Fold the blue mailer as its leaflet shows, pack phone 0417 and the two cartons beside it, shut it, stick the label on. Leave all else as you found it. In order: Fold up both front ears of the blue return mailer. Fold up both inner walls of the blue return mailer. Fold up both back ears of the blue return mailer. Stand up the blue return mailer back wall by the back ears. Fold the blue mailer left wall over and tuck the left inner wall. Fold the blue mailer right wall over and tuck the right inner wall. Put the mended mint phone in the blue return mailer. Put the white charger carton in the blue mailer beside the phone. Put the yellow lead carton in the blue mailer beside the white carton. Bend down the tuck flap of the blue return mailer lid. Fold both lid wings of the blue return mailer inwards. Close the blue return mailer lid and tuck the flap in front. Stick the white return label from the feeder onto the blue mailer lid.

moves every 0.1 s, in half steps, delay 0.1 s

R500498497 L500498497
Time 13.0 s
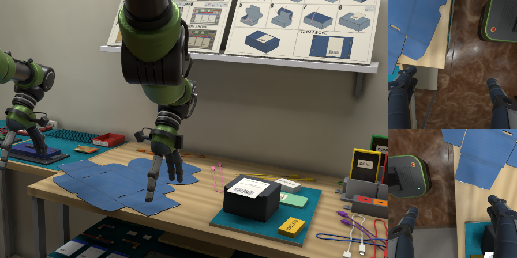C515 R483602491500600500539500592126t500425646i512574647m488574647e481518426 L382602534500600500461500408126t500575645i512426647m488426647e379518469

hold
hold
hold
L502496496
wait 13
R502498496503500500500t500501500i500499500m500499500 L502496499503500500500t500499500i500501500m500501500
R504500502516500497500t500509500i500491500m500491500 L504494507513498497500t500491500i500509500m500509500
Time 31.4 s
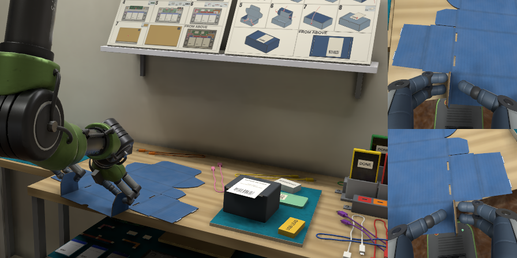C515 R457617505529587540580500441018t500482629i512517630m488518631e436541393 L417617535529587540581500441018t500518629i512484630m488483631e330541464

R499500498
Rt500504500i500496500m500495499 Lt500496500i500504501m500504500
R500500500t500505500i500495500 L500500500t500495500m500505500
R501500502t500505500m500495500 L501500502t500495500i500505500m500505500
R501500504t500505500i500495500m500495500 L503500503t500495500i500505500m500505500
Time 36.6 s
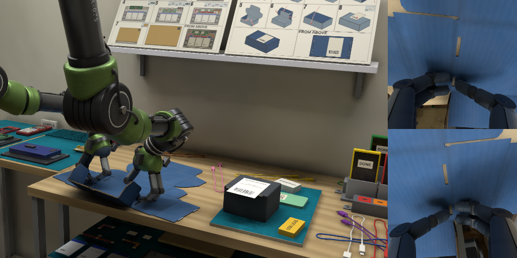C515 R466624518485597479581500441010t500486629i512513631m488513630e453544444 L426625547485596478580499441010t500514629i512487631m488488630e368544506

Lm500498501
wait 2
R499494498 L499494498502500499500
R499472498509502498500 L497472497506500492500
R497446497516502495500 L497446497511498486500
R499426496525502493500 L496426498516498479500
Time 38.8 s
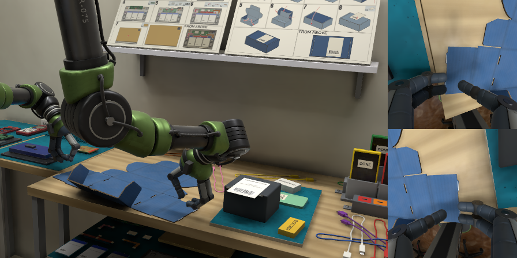C515 R498617502481596518578526444018t500482629i512517631m488517630e454546433 L402617573523596487577474442018t500518630i512483631m488484631e357545509

R500512503 L503512500
R501534507 L507534505
R501550507 L509550505
R501550507 L508550504
R495538507 L509538498
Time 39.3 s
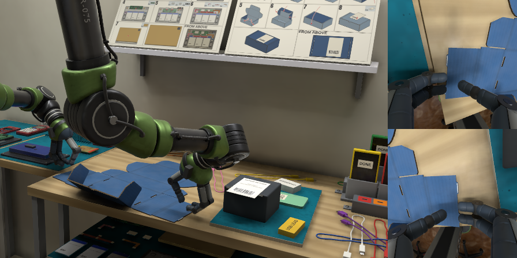C515 R498620503481597518578526443018t500482629i512517631m488517630e456546434 L402620573523596487577474442018t500518630i512483631m488484631e358544511

R489520509 L512520490
R484502508 L513502487m500499500
R484488508501500502500 L514492486
R488476507 L511478491497500497500
R488466507504500505500 L511468491496500495500m500500501
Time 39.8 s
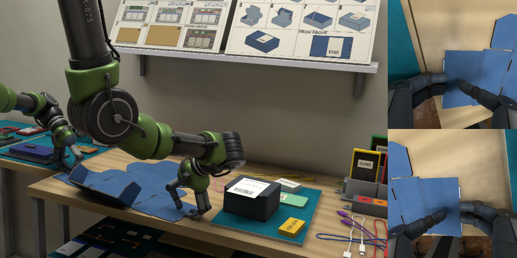C515 R496625505481597518578526443019t500482629i512518631m488518631e457545435 L405625572522597488577475442018t500518630i512483631m488483630e359544512

R485460507504500505500 L510460490496500493500
R481456508505500506500 L513456484496502493500
R476456512506500508500 L520456481495502491500
R471460518506500508500 L528458477494500492500
R465470526508500509500 L537470472492500491500
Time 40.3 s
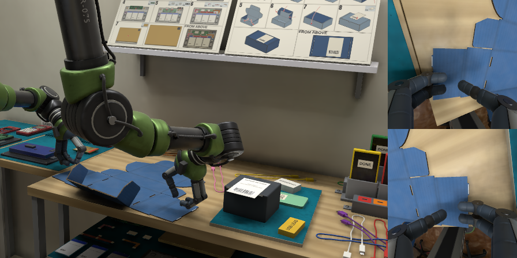C515 R494618507478596520578529444018t500482629i512517631m488517631e454546433 L408619570526595485576470442018t500518630i512483631m488483631e358544509

R457482533507500512500 L544482469491500489500
R450492541509500514500 L553492464490500488500
R445498550510498515500 L563498464490500485500
R445506556513498515500 L569506464489500483500
R447518559514500517500 L570518466488502482500
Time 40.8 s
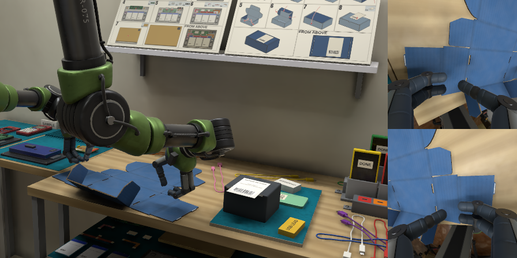C515 R485614514471592525575538446018t500482629i512517631m488517631e453546434 L417614564533592480574462444018t500518630i512483631m488483631e359545507

R457524548511500514500 L561524473490500485500
R473522533508500509500 L540522483494500489500
R487510513 L516510492
R500498500 L499496498500500500500
R516486479496500493500 L476484509505500506500
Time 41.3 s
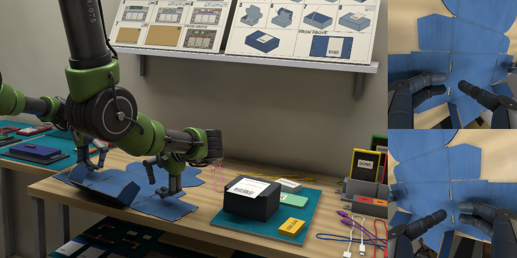C515 R476617524462587531571549450018t500482629i512517631m488517631e456545438 L430618559542587473569451447018t500518630i512483631m488483631e362544510

R540474460490502485500 L451474525510500515500
R557482446484502477500 L432482537518498522500
R563504441482502471500 L426504542522498526500
R550534451483500473500 L439534532522498523500
R527556470489500480500 L464556519517500517500
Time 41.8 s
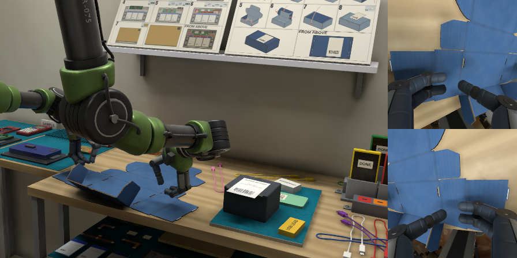C515 R484615517472593525575538446018t500482629i512517631m488517631e454546435 L420615564533593481574462444018t500518630i512483631m488483631e360545507

R510554490494500489500 L487556506
R500536497 L497536500
hold
hold
hold
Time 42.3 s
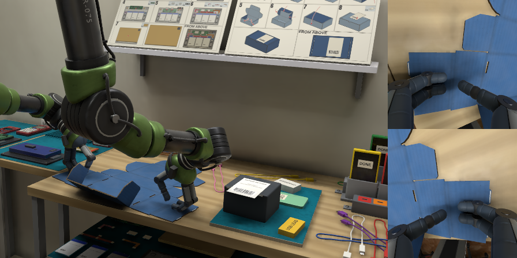C515 R488624513480596520578528444018t500482629i512517631m488517631e454546435 L416624567525596487576472442018t500518630i512483631m488483631e360544508

hold
R516496482495502494500 L475496513502500506500
R533496465490502490500 L452496529505500512500
R548498451487502487500 L432498540508500516500
R549502449488502489500 L428502535508500516500
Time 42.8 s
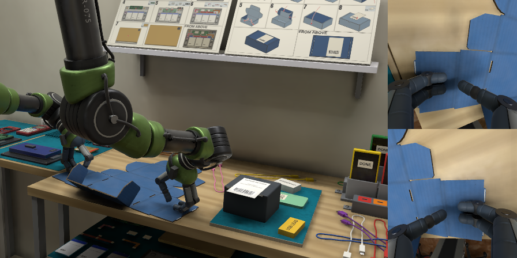C515 R490624511483597518578525443018t500482629i512517631m488517631e454546435 L412624569523597489577475441018t500518630i512483631m488483631e360544508

R538512461492500491500 L447512523507500512500
R522520477495500494500 L469520513
R504518492 L493518501
R493510504 L505510496
R486504509 L512506490
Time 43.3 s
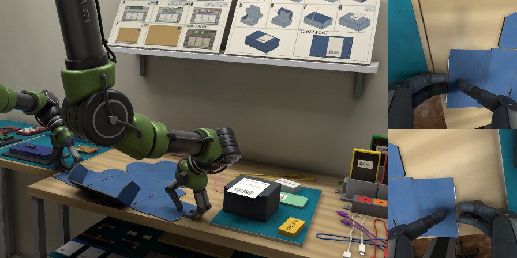C515 R497626504489599513579517442018t500482629i512517631m488517630e455546434 L402626574516599493579483441018t500518630i512483631m488484630e359544510

R485504510 L514506489
R488504507m500501501 L511506488
hold
hold
Li500502500m500503501
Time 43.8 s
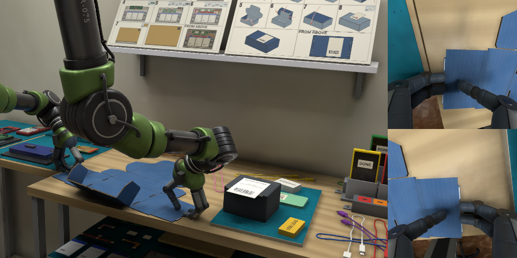C515 R496626505489599512579516441019t500482629i512518631m488518630e454546434 L404626573515599494579484440020t500518630i512481631m488481630e359544509

Ri500498500m500498501 Li500503499
Rm500498502
R496504501499500498500 L504506492500500500500i500504499m500504500
R496504501495500494500i500497500 L505504493504500505500
R494500502491500489500m500497502 L505502493508500509500
R494496502490500485500 L506496492510500515500i500504499m500505501
R494492502489500483500 L506492492512498518500i500505498m500505500
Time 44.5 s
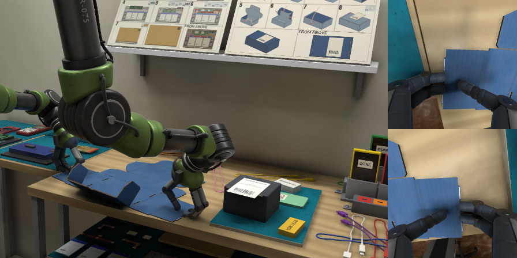C515 R496626505494599508580510441019t500482629i512518631m488518631e454546434 L404626573511599496579489440020t500518630i512481631m488481631e359544508

R494488502488502482500 L506488492515498519500
R491484502489502483500i500496498m500496499 L505484491513500515500
R491480502495500491500i500495497m500495498 L505480491506500508500i500506498m500505498
R490476503503500503500m500495497 L505478491497500497500i500506497m500506497
R491474505513498515500i500494496m500494496 L506474492489500483500
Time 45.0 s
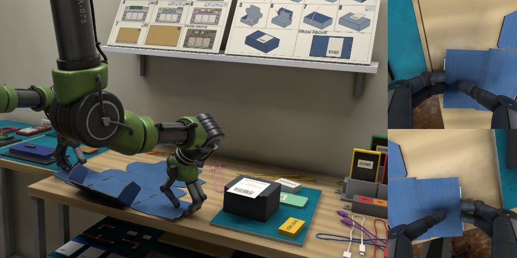C515 R496623505504600501580498440020t500482629i512519632m488520633e451546432 L404623573500600504580502440019t500518630i512482632m488482632e359546503

R491474505517498524500 L506474492483502476500
R489472506523498531500i500493496m500493496 L508472491477502469500
R489476506520500528500m500492496 L510476490480502472500i500506497m500507497
Ri500493496m500492496 Lm500507497
Ri500493497m500492496 L506494492i500506497m500507497
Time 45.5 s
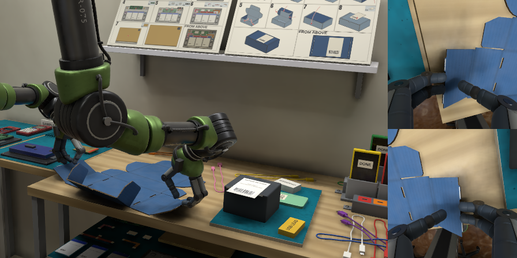C515 R495618506488598513579518441019t500482629i512518630m488519631e452546433 L405618572517598492579482441019t500518630i512483631m488482631e358545506

Rm500492497 Lm500507497
hold
Ri500495500m500493499 L505502493499500498500
R491502502501500502500 Li500504499
Ri500496500 Lm500505499
